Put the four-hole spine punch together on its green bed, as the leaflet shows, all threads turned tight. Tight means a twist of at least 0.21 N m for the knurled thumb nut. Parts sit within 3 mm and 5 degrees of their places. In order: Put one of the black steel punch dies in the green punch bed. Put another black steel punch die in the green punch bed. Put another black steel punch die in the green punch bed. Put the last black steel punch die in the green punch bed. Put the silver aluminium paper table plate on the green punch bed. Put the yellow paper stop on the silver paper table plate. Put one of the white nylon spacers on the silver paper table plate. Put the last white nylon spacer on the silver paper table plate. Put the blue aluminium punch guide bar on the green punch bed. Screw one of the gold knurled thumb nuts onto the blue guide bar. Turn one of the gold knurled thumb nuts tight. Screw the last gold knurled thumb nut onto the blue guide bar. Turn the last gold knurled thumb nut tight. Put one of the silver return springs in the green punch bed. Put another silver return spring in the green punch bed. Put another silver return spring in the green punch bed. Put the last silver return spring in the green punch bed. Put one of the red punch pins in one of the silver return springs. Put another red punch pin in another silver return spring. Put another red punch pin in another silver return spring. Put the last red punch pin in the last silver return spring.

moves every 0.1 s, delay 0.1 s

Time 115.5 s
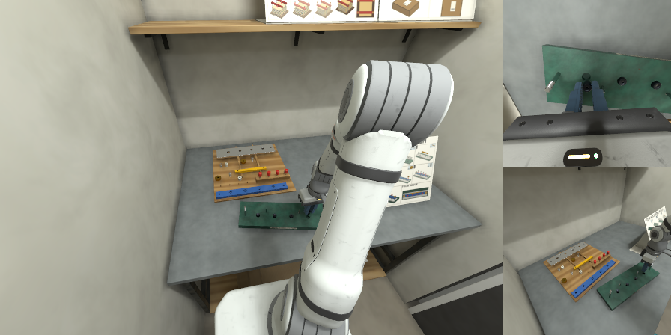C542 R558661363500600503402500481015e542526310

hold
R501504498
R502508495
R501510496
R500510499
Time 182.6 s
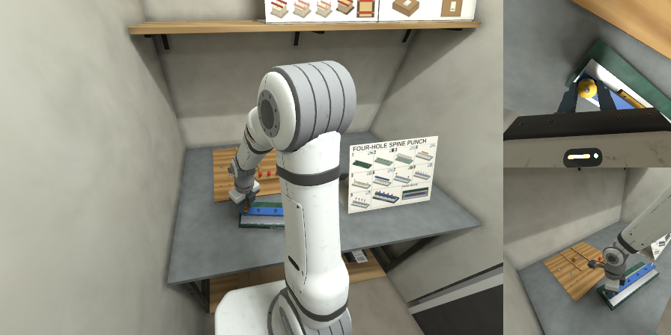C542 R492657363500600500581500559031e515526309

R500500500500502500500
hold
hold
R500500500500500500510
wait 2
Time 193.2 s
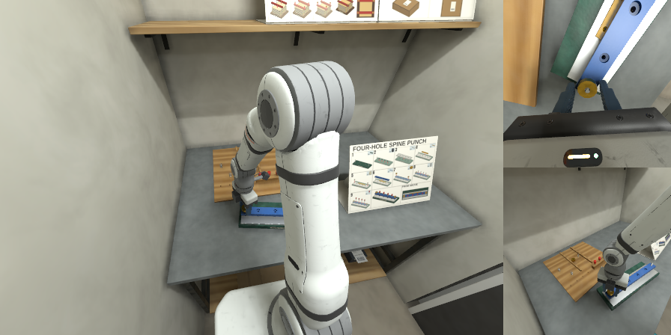C542 R492657363500600500570500429041e515526309

R500499500500447500500
R500500500500467500500
R500500500500489500479
hold
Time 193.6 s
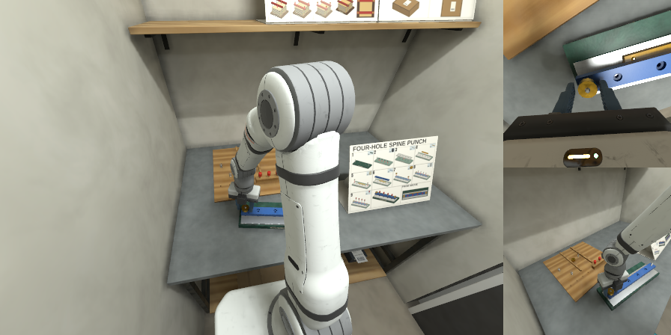C542 R492657363500600500598500482041e515526309

hold
R500500500
R500500500500504500500
R500500500500523500500
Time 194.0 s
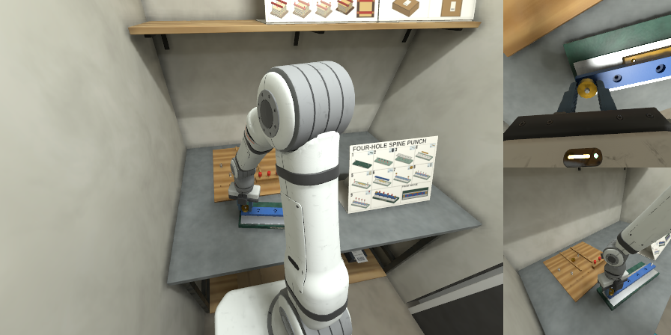C542 R492657363500600500598500481031e515526309

R500500500500544500500
R500500500500554500500
R500500500500556500500
R500500500501557500500
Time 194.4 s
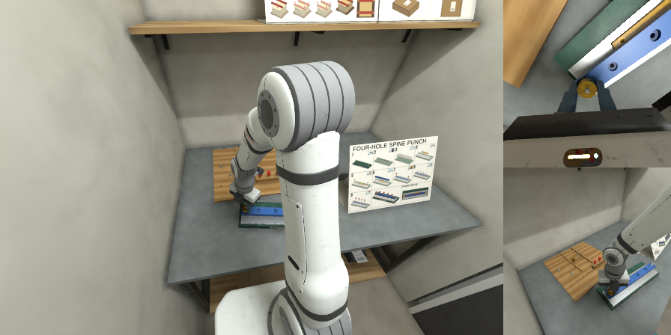C542 R492657363500600500567500426031e515526309

R500500500501557500500
R500500500500556500500
R500500500500556500500
R500500500500556500500
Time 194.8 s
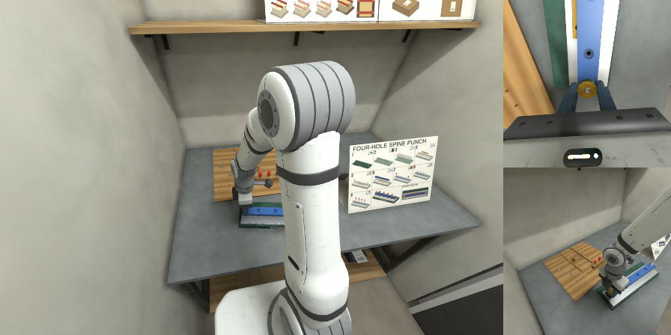C542 R492657363500600500489500401031e515526309

R500500500500556500500
R500500500500557500500
R500500500500557500500
R500500500500556500500
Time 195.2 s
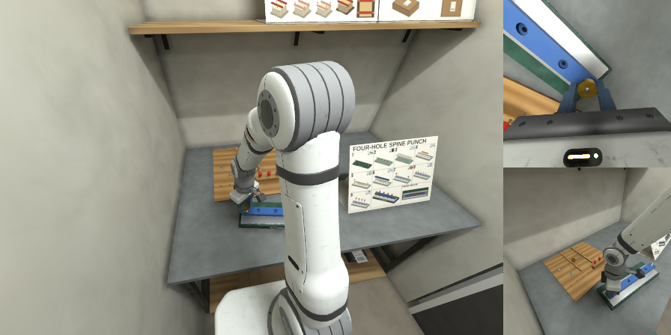C542 R492657363500600500418500443031e515526309

R500500500500556500500
R500500500500556500500
R500500500500556500500
R500500500500557500500
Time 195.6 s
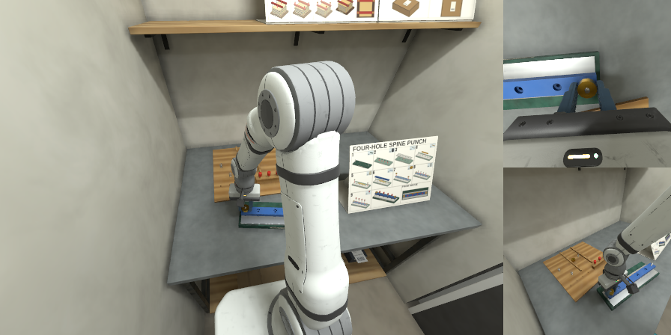C542 R492657363500600500403500523031e515526309

R500500500500557500500
R500500500500556500500
R500500500500556500500
R500500500500556499500
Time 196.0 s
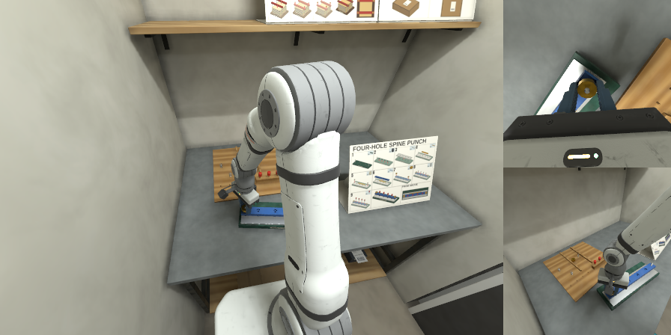C542 R492657363500600500452500588031e515526309

R500500500500556499500
R500500500500557500500
R500500500500557500500
R500500500500556500500
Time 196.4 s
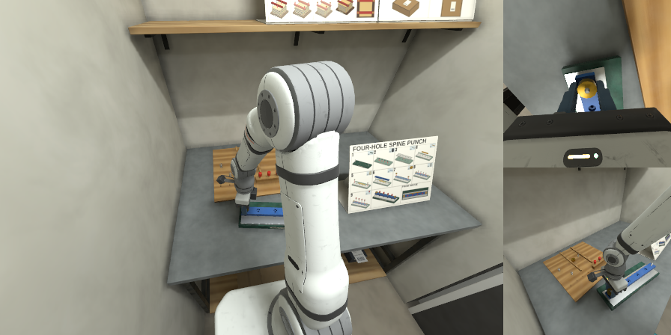C542 R492657363500600500535500594031e515526309

R500500500500552500500
R500500500500533500500
R500500500500512500500
hold
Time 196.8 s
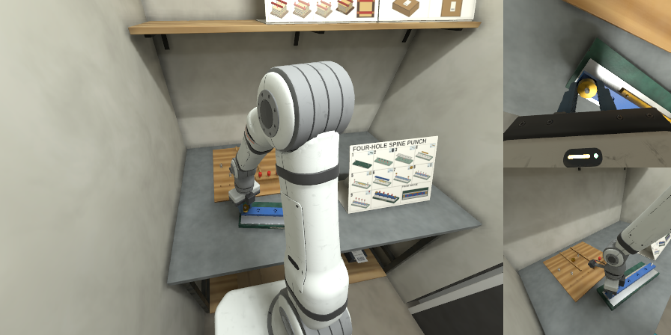C542 R492657363500600500582500558031e515526310

hold
R500500500500500500510
hold
hold
hold
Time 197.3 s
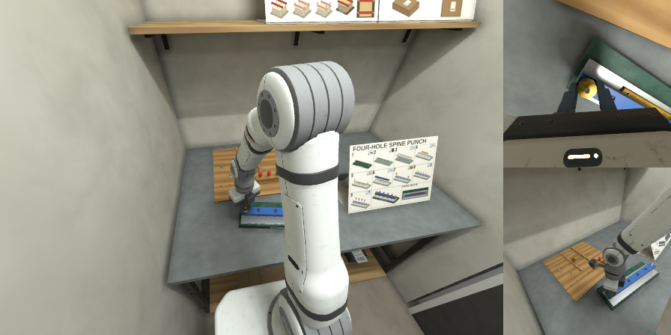C542 R492657363500600500582500557041e515526310

R500500500500496500500
R500500500500477500500
R500500500500455500500
R500500500500445500500
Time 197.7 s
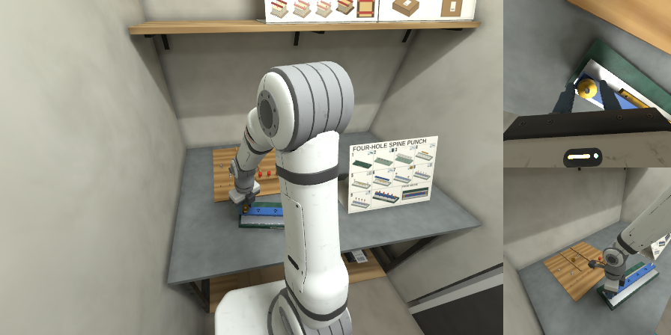C542 R492657363500600500566500575041e515526310

R500500500500444500500
R500500500500444500500
R500499500500444500500
R500499500500444500500
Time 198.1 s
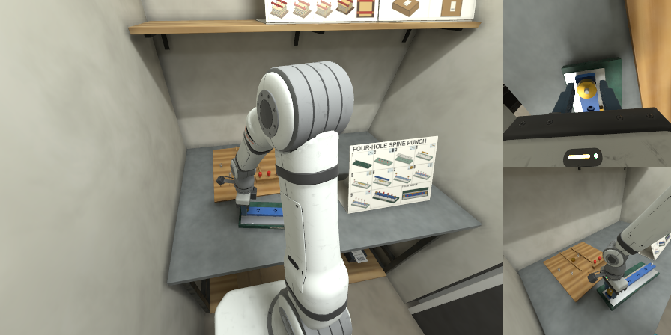C542 R492657363500600501488499599041e515526309

R500500499499444500500
R500500499499444500500
R500500500500443500500
R500500500500443500500
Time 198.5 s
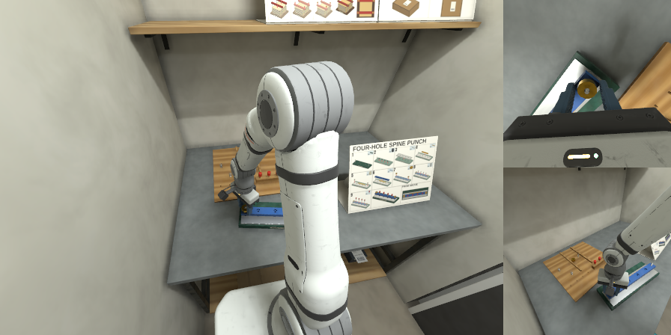C542 R492657363500600500418500557041e515526309

R500500500500444500500
R500500500500444500500
R500499500500444500500
R500499500500444500500
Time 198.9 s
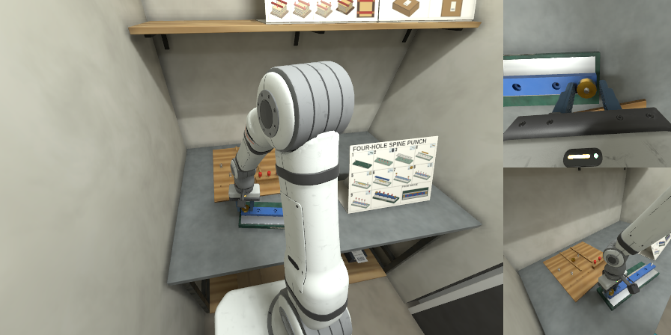C542 R492657363500600501403500476041e515526309

R500500500500444500500
R501500500499444500500
R500500500500444500500
R500500500500443500500
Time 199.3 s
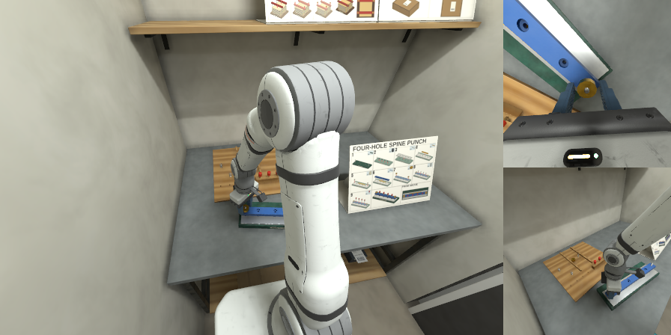C542 R492657363500600500453500412041e515526309

R500500500500443500500
R500500500500444500500
R500500500500444500500
R500499500500444500500
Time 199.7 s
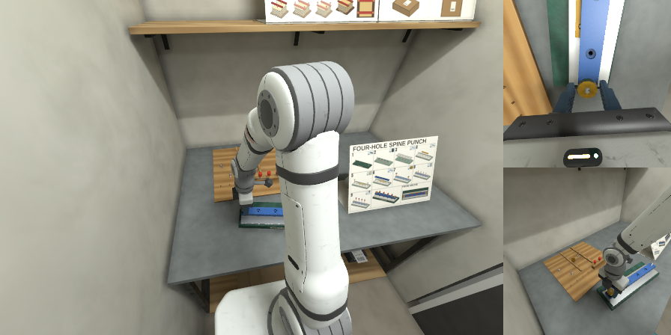C542 R492657363500600500535500406041e515526310

R500500500500444500500
R500500500500444500500
R500500500500447500500
R500499500500467500500
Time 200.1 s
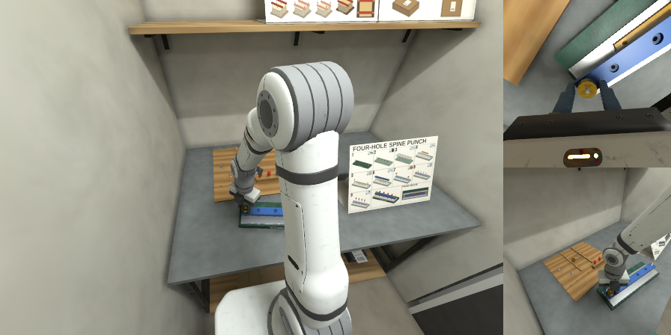C542 R492657363500600500593500464041e515526310

R500500500500488500478
R500500500
hold
hold
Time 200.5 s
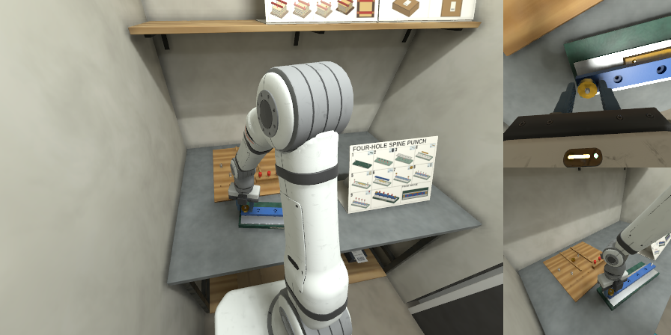C542 R492657363500600500599500483032e515526310

hold
hold
R500500500500504501500
R500500500501523500500
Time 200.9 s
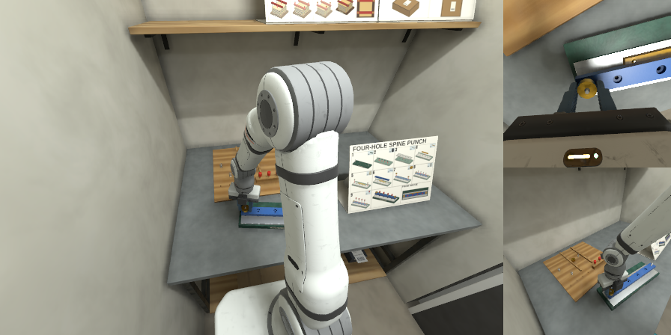C542 R492657363500600500598500481031e515526310

R500500500501544500500
R500500500500553500500
R500500500500555500500
R500500500500555500500
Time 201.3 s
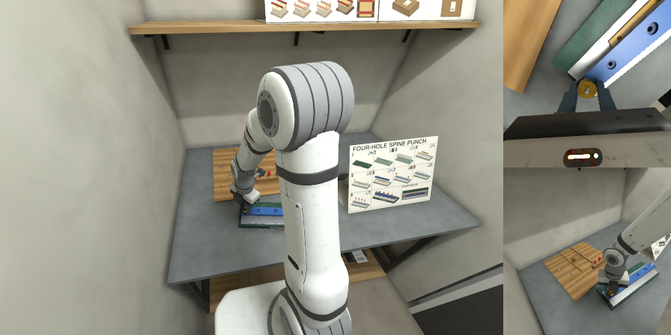C542 R492657363500600500560500420031e515526310

R499500500500555500500
R499500500500555500500
R499500500500555500500
R499500500500555500500
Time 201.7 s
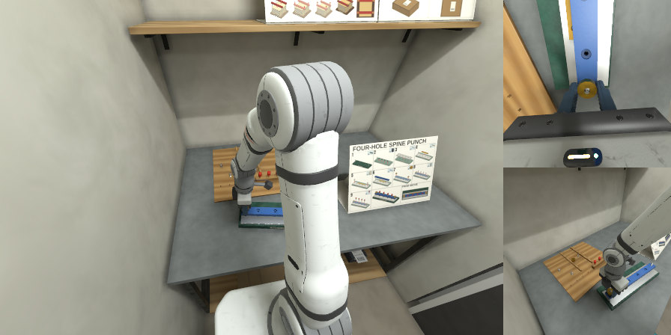C542 R492658363500600500482500402031e515526310

R499500500500555500500
R499500500500555500500
R499500500501555500500
R500500500501555500500
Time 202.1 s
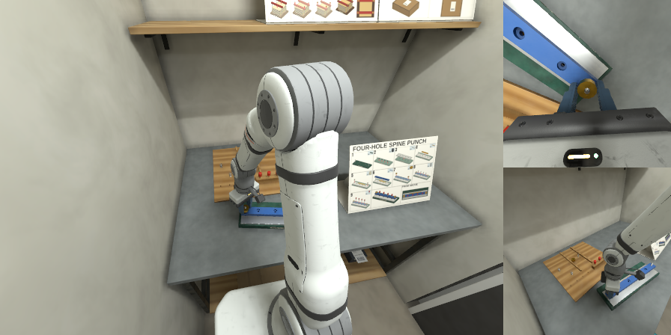C542 R492658363500600500416500446031e515526310

R500500500500555500500
R500500500500555500500
R500500500500555500500
R500500500500555500500
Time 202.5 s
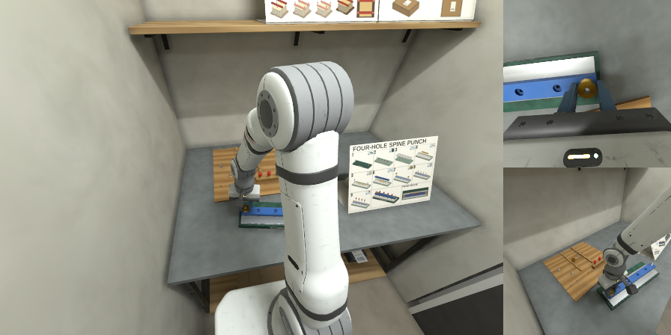C542 R492658363500600500403500525031e515526310

R500500500500556500500
R500500500500556500500
R500500500500551500500
R500500500500532500500
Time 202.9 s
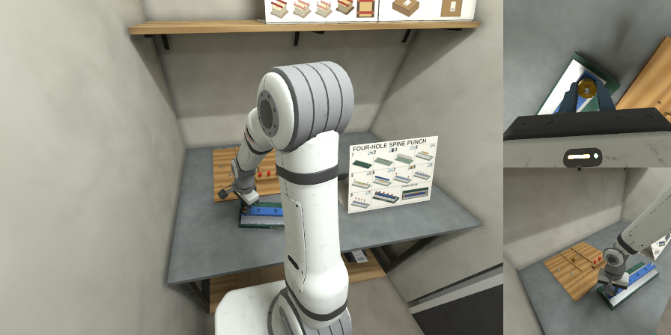C542 R492658363500600500451500587030e515526310

R500500500500512500500
hold
hold
R500500500500524500500
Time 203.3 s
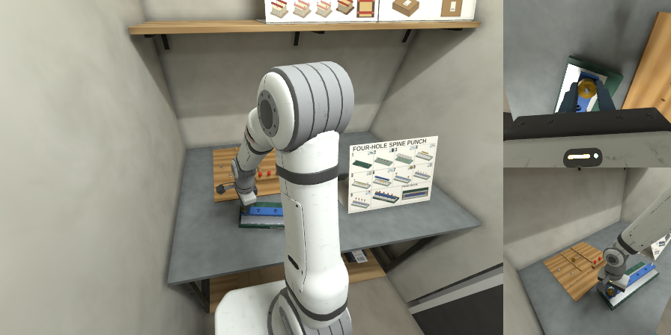C542 R492658363500600500460500592029e515526310

R500500500500544500500
R500500500500533500500
R500499500500513500500
hold
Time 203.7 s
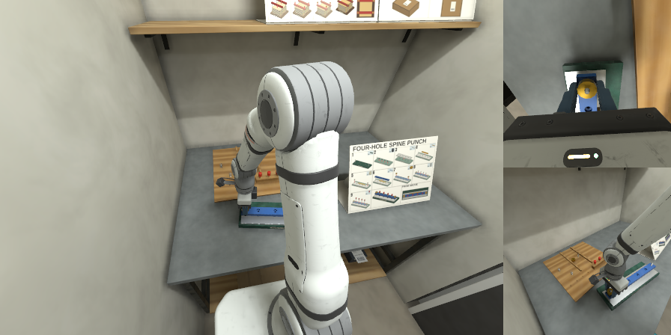C542 R492658363500600500501500600032e515526310

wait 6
R500499500500500500510
R500499500501500500509
hold
hold
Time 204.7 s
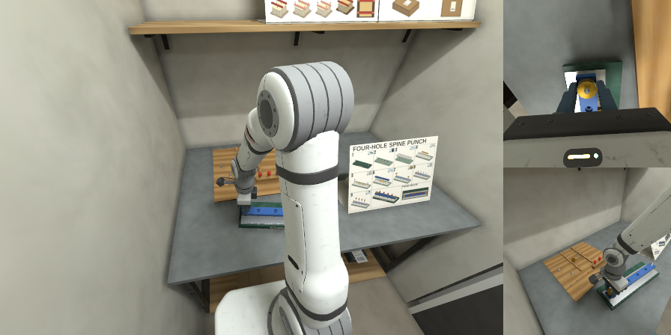C542 R492657363500600501502499600041e515526309

R500494500
R500483501
R499478507500498500500
R499483517499494500500
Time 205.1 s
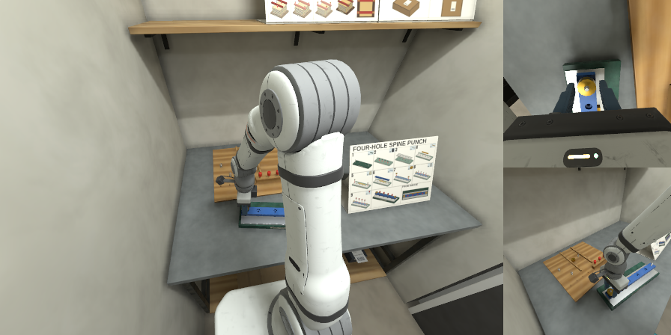C542 R492653363500600501501499600040e517524306

R499491524499484500500
R499497524500470500500
R498501526500459500500
R498504533500456500500
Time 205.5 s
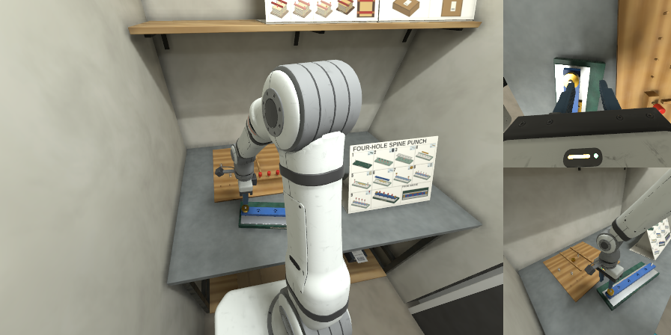C542 R492649373500600500469500595040e516527312

R498506539500456500500
R498505541501455500500
R497505541501455500500
R497505541500455500500
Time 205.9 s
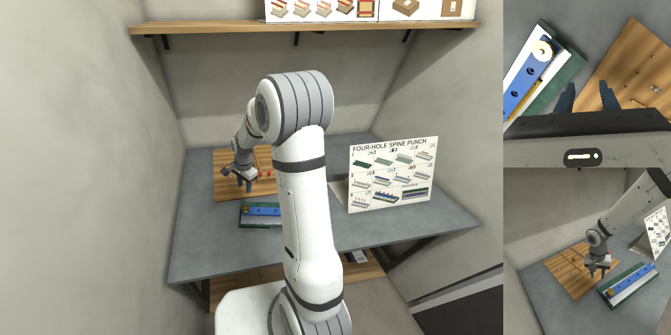C542 R490651390500600500416500555040e513533324

R497506541500456500500
R498505541501456500500
R498505541501455500500
R498505541500455500500
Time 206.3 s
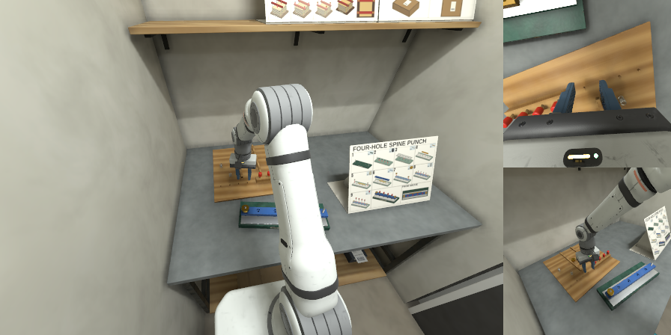C542 R489654408500600500400500491040e511543336

R497506541500455500500
R497506541500456500500
R498505541501456501500
R498505541501455501500
